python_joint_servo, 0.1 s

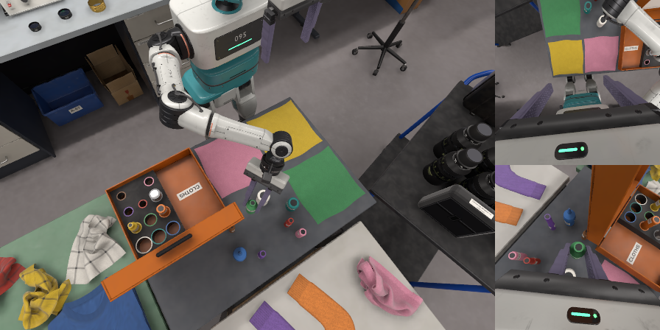R joints 106 22 -113 70 -100 91 112, 620 -274 998, 22 -48 -85, -91 -41 -1, 37. L joints 151 -5 -113 45 -27 115 -128, 373 -9 1338, 0 0 -100, 0 -100 0, 128. Torso joints 362. Base. Camera 758 -439 1849, -29 26 -92, 58 81 5
right.servo_j([1.858, 0.383, -1.972, 1.228, -1.747, 1.592, 1.951])
right.gripper.move(0.037)
left.servo_j([2.641, -0.094, -1.976, 0.785, -0.469, 2.014, -2.229])
left.gripper.move(0.128)
torso.move(0.362)
base.move(0.000, 0.000, 0.000)

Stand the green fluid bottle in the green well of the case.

right.servo_j([1.902, 0.417, -1.950, 1.418, -1.709, 1.684, 2.114])
right.gripper.move(0.033)
left.servo_j([2.642, -0.094, -1.976, 0.786, -0.469, 2.013, -2.228])
